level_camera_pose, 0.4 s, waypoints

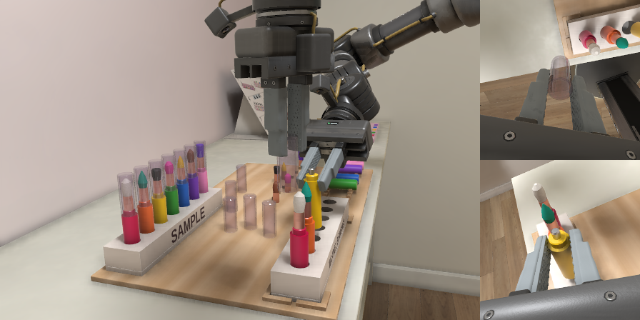R 101 180 598, -46 46 -76, -85 3 53, 22. L 49 95 463, 0 100 0, 71 0 70, 23. Base. Camera 315, -1 24 97, 100 4 0
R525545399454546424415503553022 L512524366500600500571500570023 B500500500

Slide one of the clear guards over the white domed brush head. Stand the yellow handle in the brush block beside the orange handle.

R525545398454542422413500550012 L512524366500600500571500570019
